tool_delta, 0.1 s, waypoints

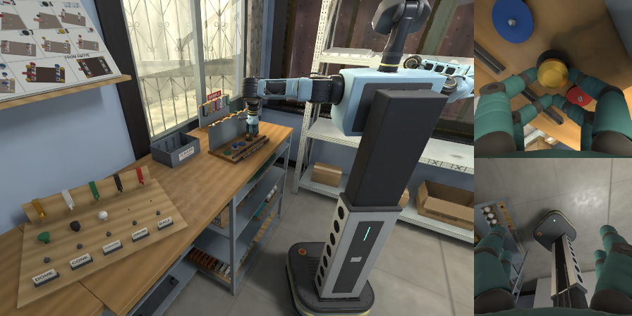R 849 405 1195, 0 100 0, 74 0 -67, 112, tips 19 -66 131, 19 66 131, -19 66 131, -19 -66 131. L 95 619 1294, 0 100 0, -22 0 98, 30, tips 18 23 131, 19 -23 131, -19 -7 126, -19 5 126. Base. Camera 676, 0 52 86, 100 0 0

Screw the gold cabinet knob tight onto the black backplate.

R500500500500501501500i500500500m500500500r500500500 L503489500500500571485t500487496i500521493m500502499r500497499 B500500500
